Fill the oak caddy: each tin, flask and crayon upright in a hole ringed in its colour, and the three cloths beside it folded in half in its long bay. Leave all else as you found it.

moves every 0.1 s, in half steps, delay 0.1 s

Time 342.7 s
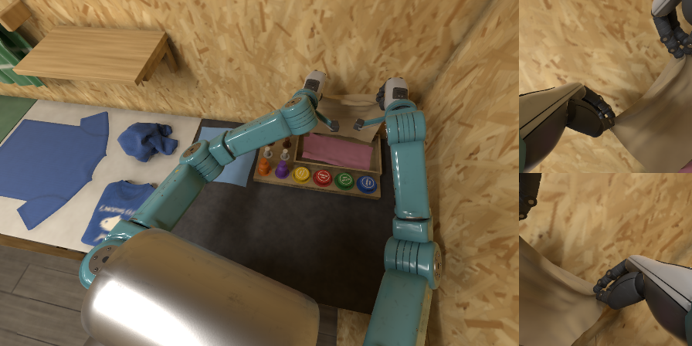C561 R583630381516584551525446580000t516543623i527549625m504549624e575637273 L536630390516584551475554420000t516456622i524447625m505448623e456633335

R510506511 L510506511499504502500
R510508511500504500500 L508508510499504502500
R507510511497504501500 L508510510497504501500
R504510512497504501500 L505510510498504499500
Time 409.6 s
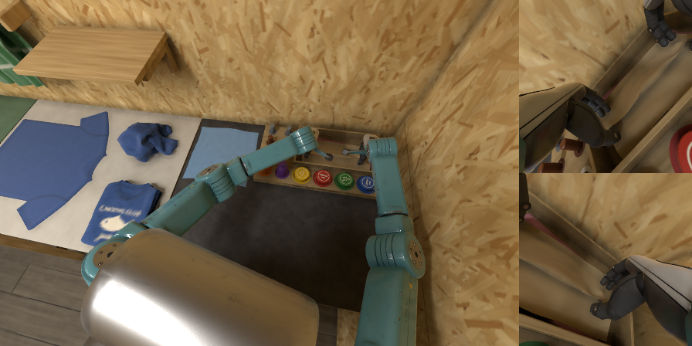C561 R584689371501600501538499593040t515519624i521574626m504574625e568640276 L537689380499600502468501405040t515481624i521426626m504425626e462648326

hold
Lm500501499
R502500501504500498500 L500500500503500499500
R502498501510500495500m499500500 L498500499509502496500
R500500500512500496500 L498498499510502495500
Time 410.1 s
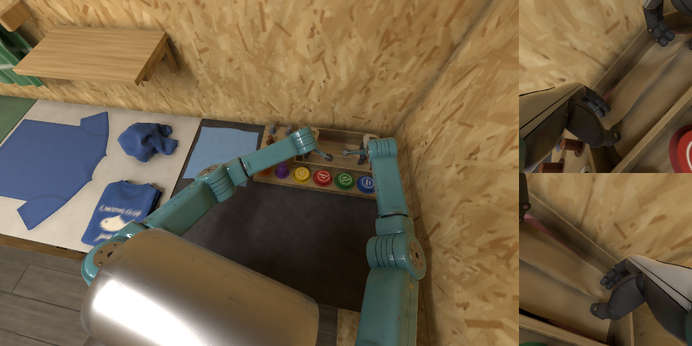C561 R584689371502600503538497593040t515519624i521574626m505575625e569641275 L537689380499600503468503405040t515481624i521426626m504426625e462648326

R498500499 L500498500m500500501
L502500501503500499500m500499501
hold
hold
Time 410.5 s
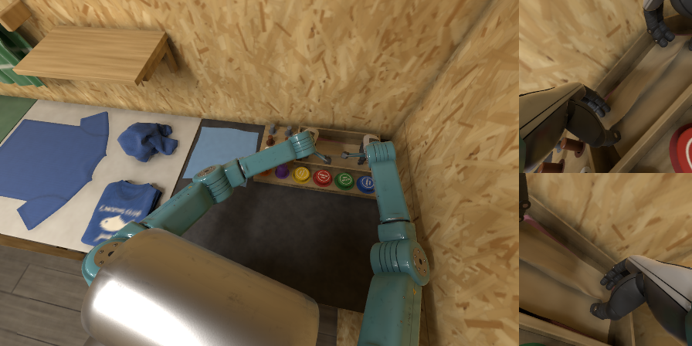C561 R584689371503600507537492592040t515519624i521574626m504575625e571644272 L537689380501600508467508406040t515481624i521426626m504426625e460650326

R499500502501500498500t500503500i500497500m500497500 L500500500501500498500t500498500i500503500m500503500
R500500504t500505500i500494500m500495500 L501500503501502498500t500495500i500505500m500505500
R500502504503500499500m500495500 L500502504i500505500m500505500
R501500506t500504500i500494500m500495500 L500502507503500499500t500496500i500506500m500505500
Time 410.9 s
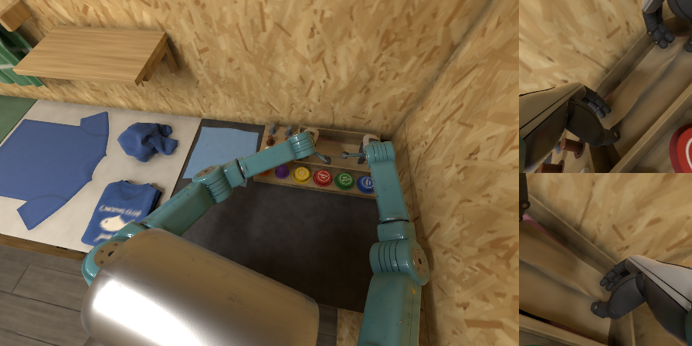C561 R584689372504600508537491592032t515523624i521569626m504571625e571644273 L537689380502600508466509406032t515477624i521430626m504430626e460650326

R502500504503500499500t500504500m500495500 Lt500496500i500505500m500505500
R501500506t500504500 L501502506503500499500
R501502506504500498500t500504499i500496499m500498499 L501502506504500498500t500499500i500501500m500501500
R501500506t501513496i500490497m500495498 L501502506504500498500t500491498i500507498m500504499
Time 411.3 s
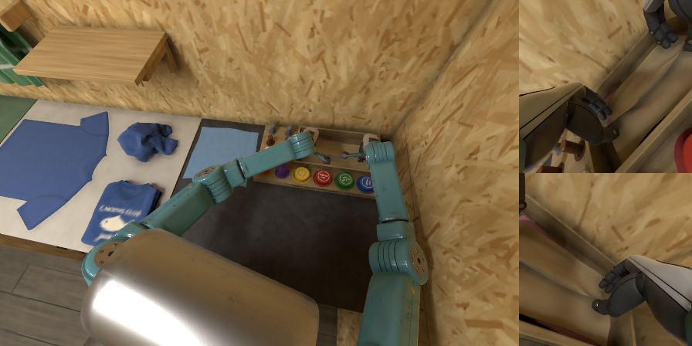C561 R585689373505599510537489592023t515527624i521565625m504566625e570644273 L537689382503599511467511406025t515474624i521435626m504434626e460650326

R501502503t501519495i499486496m500493498 Lt501483495i499512496m500506497
Rt501512497i499491498m500495499 Lt501483495i499512496m500506497
Rt500503500i500497500 Lt501492498i500506499m500504499
Rt500498501i500500501m500500501 Lt500500501i500501501m500501501
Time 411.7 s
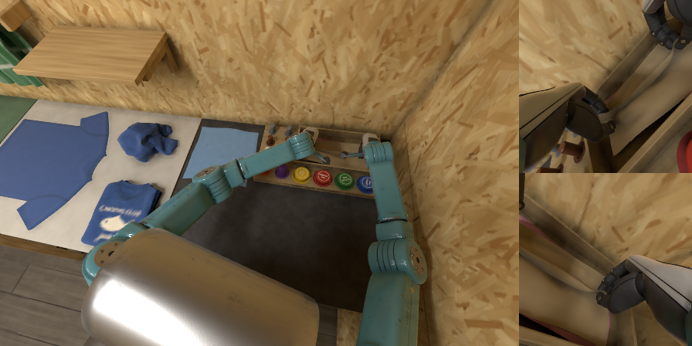C561 R585689373505599511537488592002t516540621i520555623m504560623e570644273 L537689382503599512467512407006t516462621i520443623m504440623e459651326

Rt500497502i500501501 Lt500502501i500500501m500500501
Rt500496502 Lt500502501m500500501
Lt500502501
Rt499491502i501510502m500505501 Lt500503501i500499500
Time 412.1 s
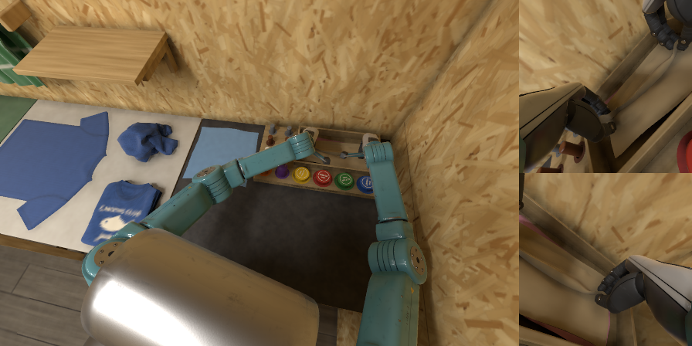C561 R585689373505599511537488592007t516536623i520556624m504560624e570644273 L537689382503599512467512407009t516465623i520443624m504440625e459651326

Rt499492501i501510501
Lt500502501i501499501
Lt500502501
L500500500
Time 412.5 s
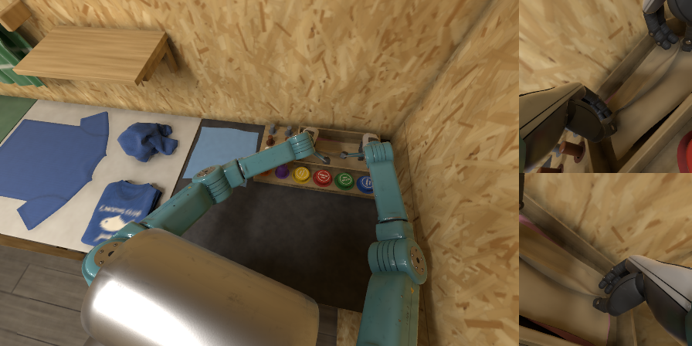C561 R585689373505599511537488592021t515529624i521565625m504565625e570644273 L537689382503599512467512407011t516467624i521442625m504440625e459651326

hold
hold
L499492497
R500498500 L499484494
R501498498 L498482492
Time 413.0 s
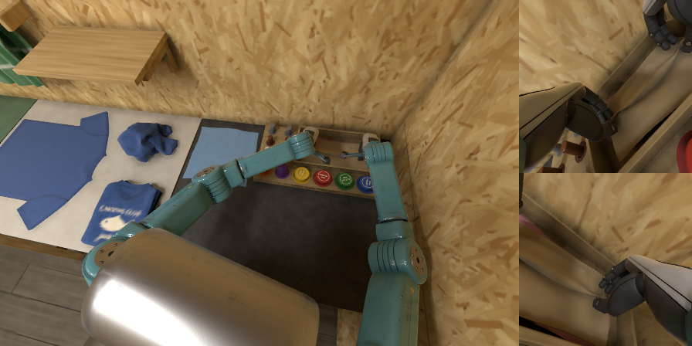C561 R585689373505599511537488592022t515529624i521566625m504565625e570644273 L537688382503599512467512407012t516468624i521442625m504440625e459650326

L497486489t500502500i500495500m500497500e491494506
L498492492t500504500i500493500m500495500
hold
hold
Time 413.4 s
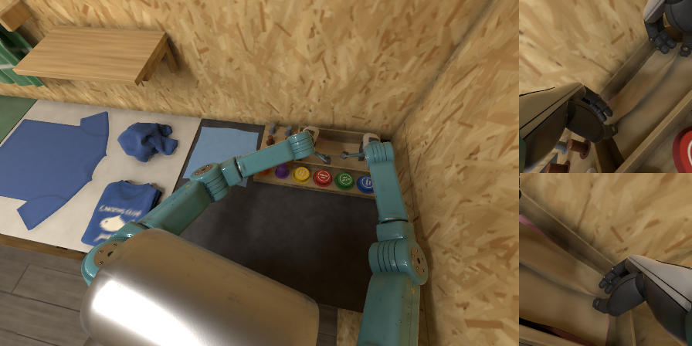C561 R585689373505599511537488592022t515528624i521566625m504565625e570644273 L537685380503599512467512407021t515471624i521436625m504436625e458650327

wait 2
Rt500505500i500496500m500495500 Lt500495500i500504500m500504500
hold
Rt500505500i500496500m500494500 Li500504500
Rt500504500i500496500m500494500 Lt500496500i500505500m500504500
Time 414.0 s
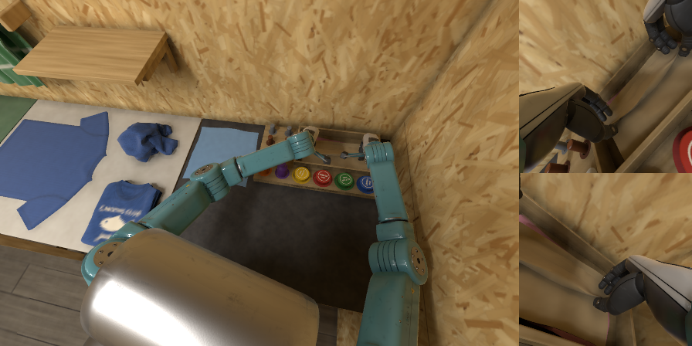C561 R585689373505599511537488592014t515532624i521562625m504561626e570644273 L537685380503599512467512407015t516468624i521438625m504438625e458650327

Rt500504500i500496500m500494500 Lm500504500
Rt500504500i500496500m500494500 Lt499497500i500505500m500504500
Rt500504500i500496500m500494499 Lt499496500i500505500m500504500
Rt500504500i500496500m500494499 Lt500496500i500505500m500504500
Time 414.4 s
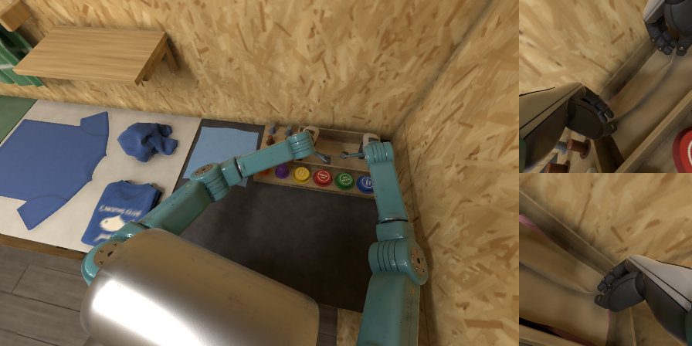C561 R585689373505599511537488592004t515537624i521558625m504554626e570644273 L537685380503599512467512407007t515464624i522443625m504443625e458650327

Rt500505500i500495500m500494500 Lt500496500i500505500m500504500
Rt500505500i500495500m500495500 Lt500496500i500505499m500504500
Rt500506500i500495500 Lt500496500i500506499m500504500
Rt500505499i500494499 Lt500495500i499506499m500504500
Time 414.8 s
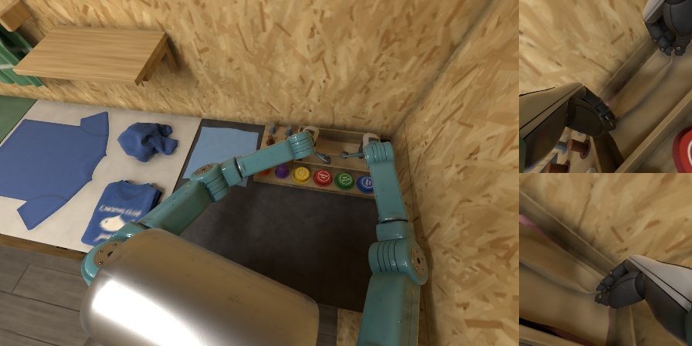C561 R585689373505599511537488592000t515538626i522553626m503549626e570644273 L537685380503599512467512407000t515461625i522447626m504448625e458650327

Ri499496499 Lt500493499m500505500
Rt501515495i499491497m501493497 Lt500494499i499503499m500501500
Rt502526490i498485494m501490495 Lt502485495i499510496m500504498
Rt504533485i498481490m502488493 Lt503475490i498517493m501507496
